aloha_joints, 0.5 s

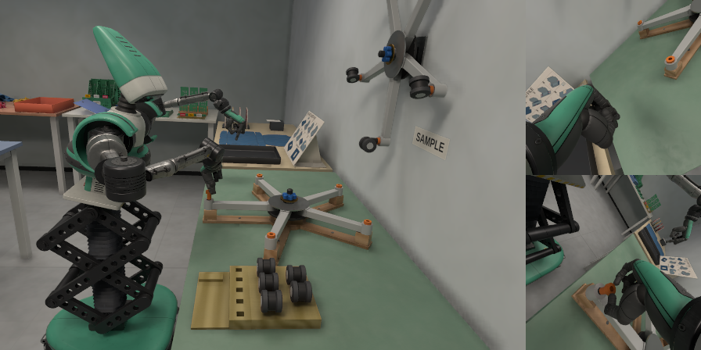R joints 95 70 -82 129 113 -58 -57, 390 -103 112, 19 10 -98, -27 96 4, 9, tips 17 31 106, 18 65 107, 6 45 64, -10 43 57, -22 42 52. L joints 88 95 -59 116 89 -68 17, 481 398 206, 0 0 -100, -99 10 0, 0, tips 21 -44 80, 18 -48 125, 6 -44 74, -10 -40 66, -22 -39 60. Torso joints 172. Base. Camera 449 -1339 590, 9 95 -31, 100 -8 6
[1.538, 1.666, -1.035, 2.019, 1.545, -1.194, 0.291, 0.00, 0.021, -0.044, 0.080, 0.018, -0.048, 0.125, 0.006, -0.044, 0.074, -0.010, -0.040, 0.066, -0.022, -0.039, 0.060, 1.663, 1.213, -1.438, 2.247, 1.968, -1.014, -1.001, 0.09, 0.017, 0.031, 0.106, 0.018, 0.065, 0.107, 0.006, 0.045, 0.064, -0.010, 0.043, 0.057, -0.022, 0.042, 0.052, 0.172, 0.000, 0.000, 0.000]

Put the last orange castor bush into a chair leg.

[1.538, 1.664, -1.035, 2.017, 1.544, -1.195, 0.291, 0.00, 0.021, -0.045, 0.080, 0.018, -0.048, 0.125, 0.007, -0.044, 0.074, -0.010, -0.040, 0.067, -0.022, -0.038, 0.060, 1.643, 1.212, -1.448, 2.244, 1.950, -0.998, -1.012, 0.00, 0.018, 0.035, 0.104, 0.018, 0.061, 0.106, 0.006, 0.045, 0.063, -0.010, 0.043, 0.057, -0.022, 0.042, 0.052, 0.172, 0.000, 0.000, 0.000]
